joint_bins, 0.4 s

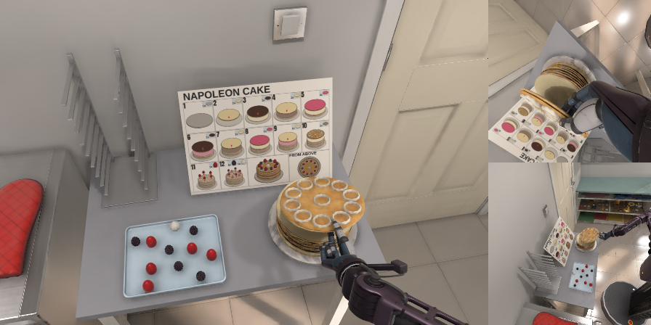R joints 100 84 -122 133 15 -39 -103, 492 -269 975, 97 20 10, 10 2 -99, 6, tips 12 29 105, 20 47 105, 5 48 105, -8 36 47, -18 36 43. Torso joints 630. Base. Camera 43 -89 1721, 65 3 -76, 3 -100 -1

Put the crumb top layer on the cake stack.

123 122 125 122 136 126 125 0 128 128 128 128 128 128 128 128 128 128 128 128 128 128 128 128 128 128 128
